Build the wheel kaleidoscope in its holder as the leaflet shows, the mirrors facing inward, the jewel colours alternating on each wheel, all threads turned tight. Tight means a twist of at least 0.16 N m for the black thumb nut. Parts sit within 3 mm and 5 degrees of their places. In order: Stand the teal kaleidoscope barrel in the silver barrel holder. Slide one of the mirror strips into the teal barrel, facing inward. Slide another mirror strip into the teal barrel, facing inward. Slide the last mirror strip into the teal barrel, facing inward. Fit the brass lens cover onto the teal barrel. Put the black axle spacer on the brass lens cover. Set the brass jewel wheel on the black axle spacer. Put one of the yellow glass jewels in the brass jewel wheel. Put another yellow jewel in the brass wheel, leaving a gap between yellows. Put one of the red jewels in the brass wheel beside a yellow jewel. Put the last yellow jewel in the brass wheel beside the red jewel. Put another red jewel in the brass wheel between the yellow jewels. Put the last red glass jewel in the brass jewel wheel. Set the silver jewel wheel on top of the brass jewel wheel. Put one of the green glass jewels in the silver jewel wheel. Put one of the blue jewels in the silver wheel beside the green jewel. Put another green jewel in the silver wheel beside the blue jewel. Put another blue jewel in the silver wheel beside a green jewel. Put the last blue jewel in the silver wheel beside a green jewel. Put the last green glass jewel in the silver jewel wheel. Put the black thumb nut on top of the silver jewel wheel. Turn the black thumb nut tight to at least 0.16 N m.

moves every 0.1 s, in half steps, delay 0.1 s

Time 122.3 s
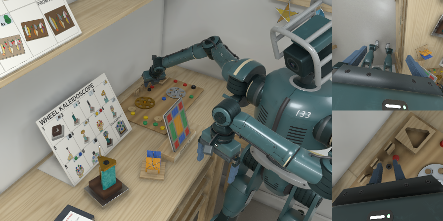C536 R498775679478585548592502538030e568689627 L553704453501600500431500573110e614665412

R500500500
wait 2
R500510498
R501518496
R500524498500500498500
R500534498
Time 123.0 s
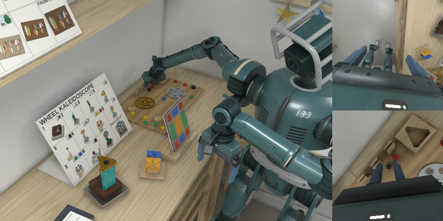C536 R498776678478585548593503538030e568689627 L553704453500600500431500573110e614664412

R500540498
R502544499
R503546497
R503548497494498490471
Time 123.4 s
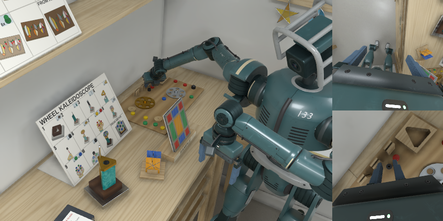C536 R498776678475583550593505537029e568690627 L554704452500600500431500573110e614664412

hold
hold
hold
R500508502498500500500 L497500505
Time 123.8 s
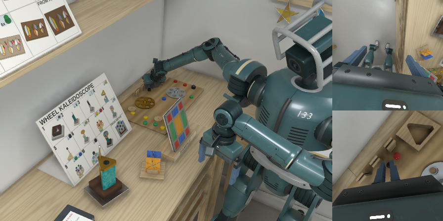C536 R498779678476583550592504538010e568691627 L554704452500600500431500573110e614665412

R499508504500500502509
hold
hold
hold
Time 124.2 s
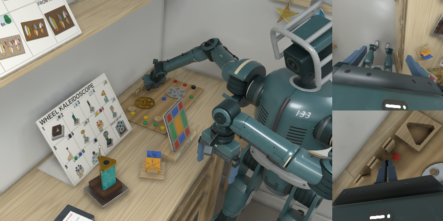C536 R498780678475583550592505538010e568691627 L553704453501600500431500573110e614665412

R500488500500500498489
R500474500500500498516
R500472502500496500500
R500478502500488500500
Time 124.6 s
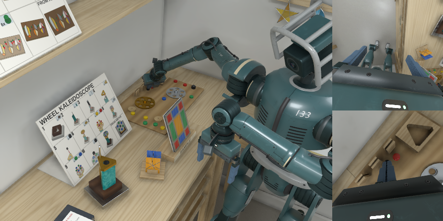C536 R498777678476584550592504538000e569690627 L553704453501600500431501573110e614665412

R498488501499478498500
R496496499497468497500
R496500501497464497500
R498500501499464498500
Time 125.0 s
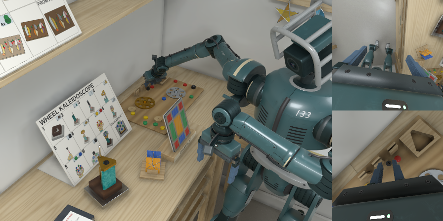C536 R498774678469584544585503552027e572687628 L553704453501600500431501573110e614665412

R496500499499462498500
R498498500499462498500
R498500501499464496500
R498500501499462496500
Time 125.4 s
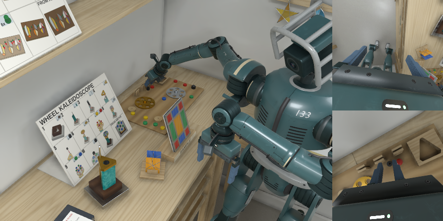C536 R497774678460585533567503574027e575690628 L553704453501600500431500573110e614665412

R498500500499462496500
R498500500501462496500
R498500500501462496500
R500500500501462496500
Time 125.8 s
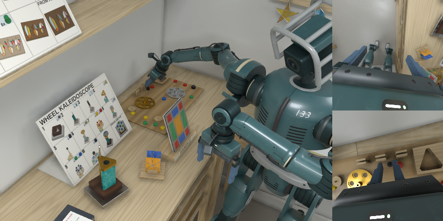C536 R497774678454587520544502590027e578697627 L553704453501600500431500573110e614665412

R500500502501464496500
R500500502501466496500
R500500500500474498500
R500500500500484498500
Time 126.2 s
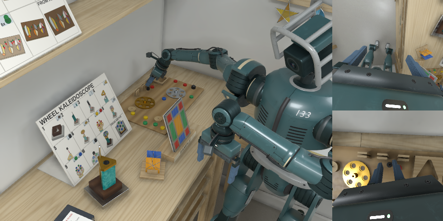C536 R496774678452588508518501598027e574702626 L553704453501600500431500573110e614665412

R500500500500492498500
hold
R500500500
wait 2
R500500500500500500497
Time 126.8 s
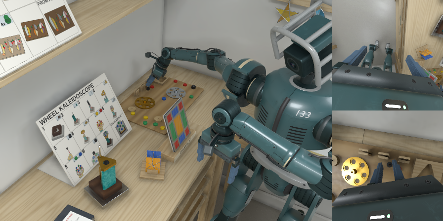C536 R496774678453588504511501599027e572703625 L553704453501600500431500573110e614665412

R500502500500498502500
R500504502501498504500
R499504504500496506500
R498504501500496506500
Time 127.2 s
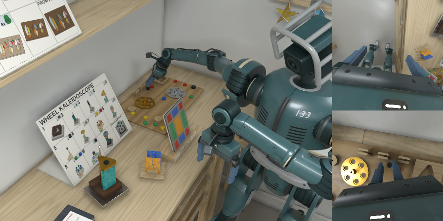C536 R496775678451587504509501600024e573704625 L553704453501600500431500573110e614665412

R498504501500496506500
R498506501500496506500
R500508502
R498508500500498502500
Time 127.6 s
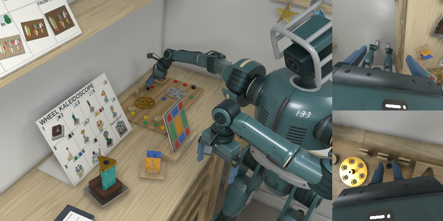C536 R496776679447585502506501600024e573706624 L553704453501600500431500573110e614665412

R498510500
R500512500
R500512500
R500510500
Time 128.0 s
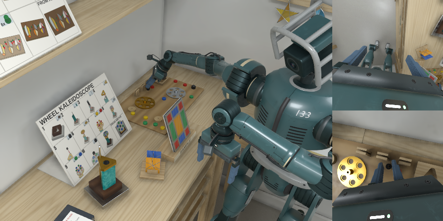C536 R496778679446584502506502600024e571708624 L553704453501600500431500573110e614665412

R500510500
R500510500
R500510500
R500512500
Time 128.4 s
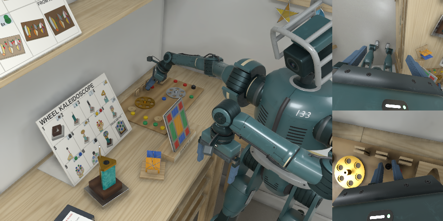C536 R496781679446584502506502600024e570710623 L553704453501600500431500573110e614665412

R500512500
hold
R502504500
R500502500
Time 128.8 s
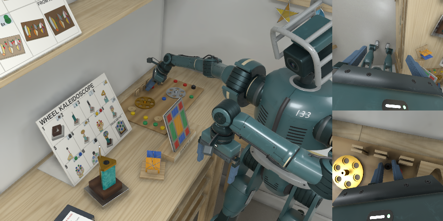C536 R496782679446584502506501600024e569711622 L553704453501600500431500573110e614665412

hold
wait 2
R500500500500500500476
hold
hold
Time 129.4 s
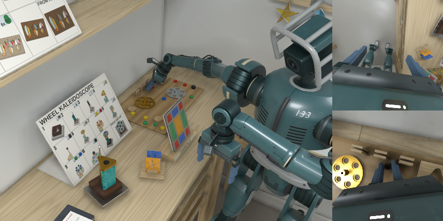C536 R496783678446584502506501600018e568711622 L553704453501600500431500573110e614665412

hold
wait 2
R500484500
R500464500
R501434496
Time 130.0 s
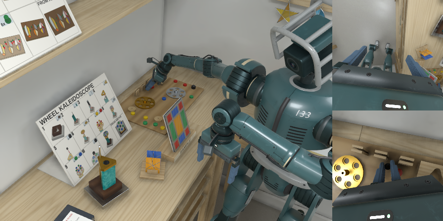C536 R495781679446584502506501600016e569710622 L553704453501600500431501573110e614665412

R500412485500498500500
R492416451500486500500
R486432414498474501500e550452515
R483452393498470501500
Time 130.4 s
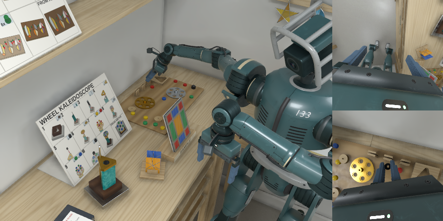C536 R495764674447585500501501600016e579700627 L553704453501600500431501573110e614665412

R482464382498468500500
R481470378500466500500
R481472378500466500500
R480470382498474501500
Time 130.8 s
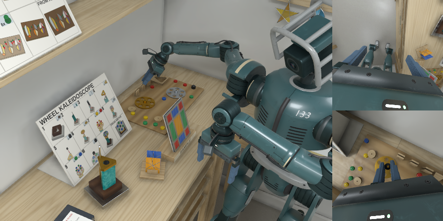C536 R491755649448584487478501597016e587693628 L553704453501600500431501573110e614665412

R480470382498484501500
R480472382
R480472384500502500500
R481472384500506500500
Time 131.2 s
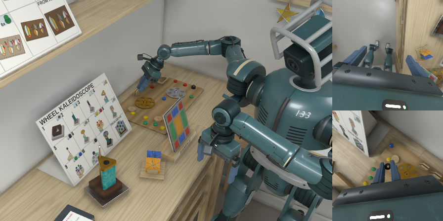C536 R486748623449584480465501594016e587687629 L553704453501600500431501573110e614665412

R481472384498506500500
R481474384498506500500e455476497
R480474384498508500500e444488494
R479474386498516501500e433492489
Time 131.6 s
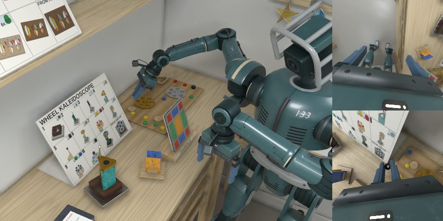C536 R482742598449584483469501595016e579679629 L553704453501600500431501573110e614665412

R479476387500524500500e423496487
R479476386500526500500e408508479
R479474386498526501500
R479474387498526501500
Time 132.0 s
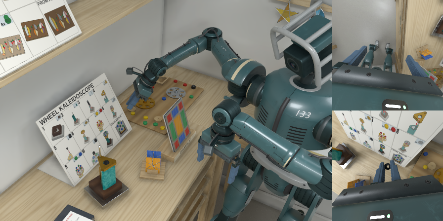C536 R477736572448585491484501599016e562678625 L553704453501600500431501573110e614665412

R481478388498526500500
R481478388500526500500
R481478386500524500500
R481478386500524500500
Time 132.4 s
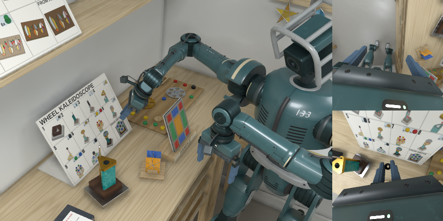C536 R472731548447585501503501600016e537681613 L553704453501600500431501573110e614665412

R481478386500526500500
R482480388500524502500
R485482395500522502500
R487486412498518500500
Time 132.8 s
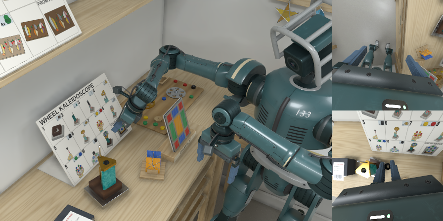C536 R468726523448585511522501598016e516685588 L553704453501600500431501573110e614665412

R490492434498514500500
R493506461500508500500e486494457
R498514485e496496484
R499510498
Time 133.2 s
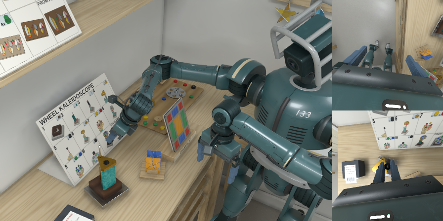C536 R466724508450585517533501594016e509685571 L553704453501600500431501573110e614665412

L500498500
hold
hold
hold
R484500496
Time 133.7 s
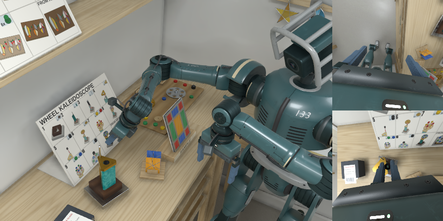C536 R465726507450585517533501595016e509685571 L553704453501600500431500573110e614665412

R467500492
R460500488
R460500488
R473502491
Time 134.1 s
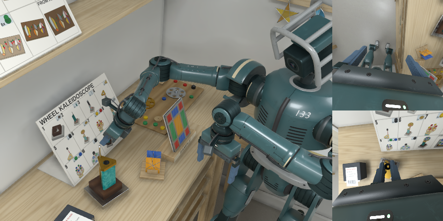C536 R459726506450585517533501594016e509685568 L553704453501600500431501573110e614665412

R489508495
R496512499
R500512500
R500508500
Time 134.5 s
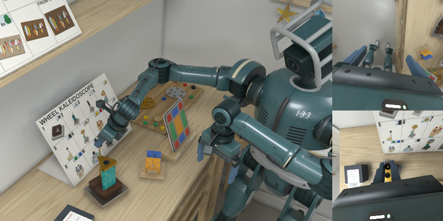C536 R456727505450585516533501595016e508686566 L553704453501600500431500573110e614665412

hold
hold
hold
hold
hold
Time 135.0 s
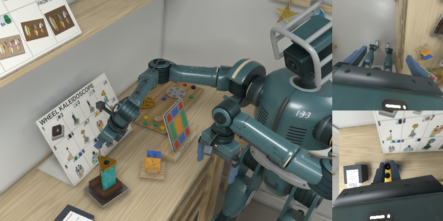C536 R456728505450585517533501595016e508686566 L553704453501600500431500573110e614665412

hold
R502498499
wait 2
R500500500
R500502500
R500512500
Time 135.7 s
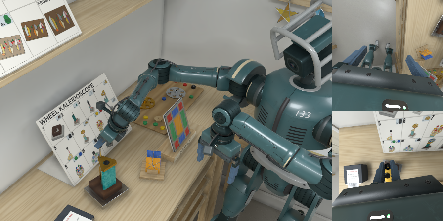C536 R456728505450585517533501595016e508686565 L553704453501600500431501573110e614665412

R500526500
R502538500
R502558500
R498562500
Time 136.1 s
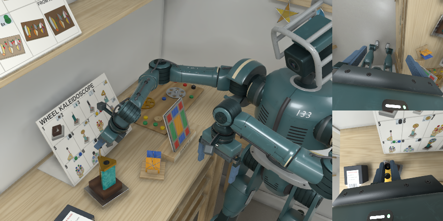C536 R456730505448584516533502594016e508687566 L554704453500600500431500573110e614665412

R500534500
R504520501
R502516500500500500511
hold
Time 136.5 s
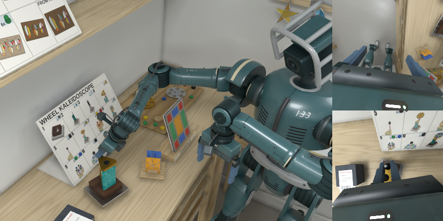C536 R456740505450585517533501594016e509691566 L553704453501600500431500573110e614665412

R500502498
hold
hold
hold
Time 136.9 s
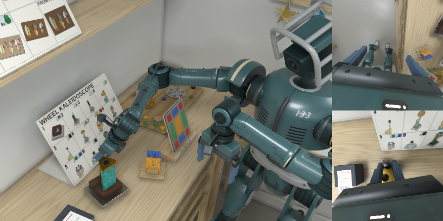C536 R456741505450585517533501594027e509691565 L553704453501600500431500573110e614665412

R500484500
R500466500
R500450502e499476504
R498440501
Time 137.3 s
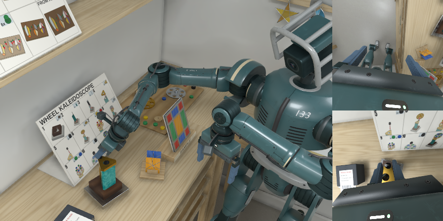C536 R456738505450585517533501594027e509690565 L553704453501600500431501573110e614665412

R500436500
R500438500
R499438504
R501446513498500500507
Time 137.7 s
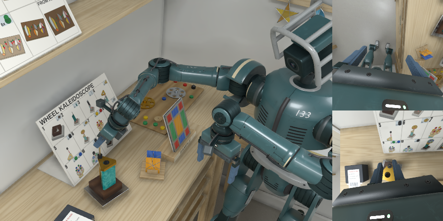C536 R456724505450585517533501595027e508685565 L553704453501600500431501573110e614665412

R510476544497502495500
R519510579498504491500
R526530603497504489500
R529538614497504489500
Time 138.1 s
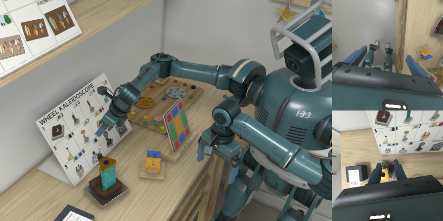C536 R458719514453587516534501594034e510684574 L553704453501600500431500573110e614665412

R531540617497506487500
R531542615495506486500
R529542614495504486500
R529542614495504486500
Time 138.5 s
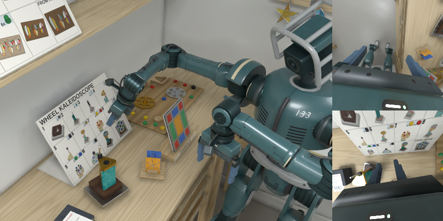C536 R465727539462591514537501593034e522684597 L553704453501600500431500573110e614665412

R531544617495504486500
R531544617497504489500e574490566
R529544614497506489500e571494553
R530544613495506486500e571494547
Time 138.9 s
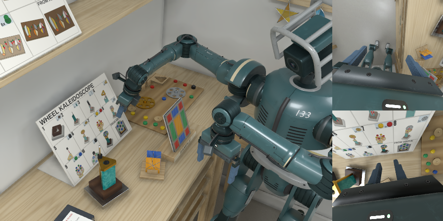C536 R472737565470595512540501592034e538681613 L553704453501600500431500573110e614665412

R529544614495504488500 L500500500
R528546612495504488500
R530546613495504488500
R529546614495504488500
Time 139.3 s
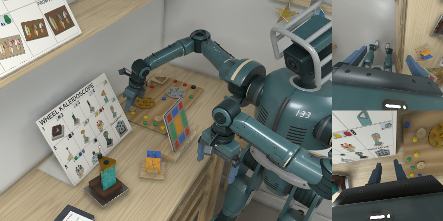C536 R479747590479597508544502590034e553679622 L553704453501600500431500573110e614665412

R529546614495506488500e532502512
R528548612497506489500e524514510
R528548610497504489500
R528548610495504488500
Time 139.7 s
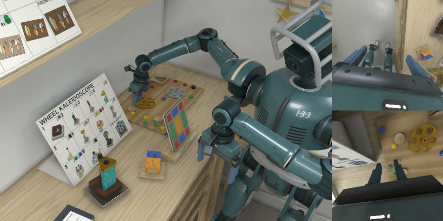C536 R485758615488599504547502588034e561679625 L553704453501600500431500573110e614664412

R529548608495504488500
R526544601496504491500
R520540585496502493500e485530494
R515536564498502493500e479532493
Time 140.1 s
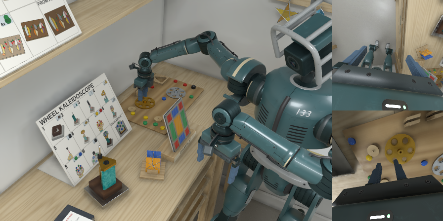C536 R492769638496600500550502586034e560683625 L553704453501600500431500573110e614664412

R508530535
R503522513
R500512502
R500504500
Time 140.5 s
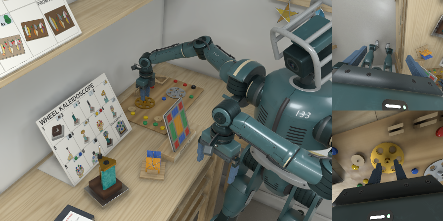C536 R494776647499600499551502586034e557688624 L553704453501600500431500573110e614665412

hold
hold
hold
R502510499
R502520499
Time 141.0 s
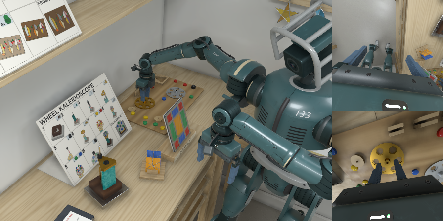C536 R494776647499600499551501586034e557688624 L553704453501600500431501573110e614665412

R500522498498500500500
R498520500
R500512500
R500506498
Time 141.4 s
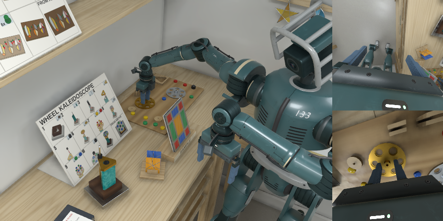C536 R494781647499600498551502586034e555690623 L553704453501600500431500573110e614665412

hold
hold
R500500500500500500466
hold
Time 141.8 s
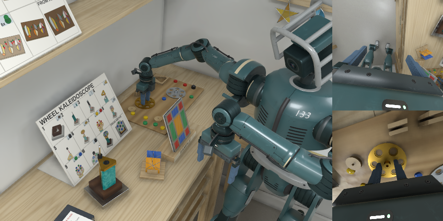C536 R494782647499600498551502586034e555691623 L553704453501600500431500573110e614665412

hold
hold
hold
hold
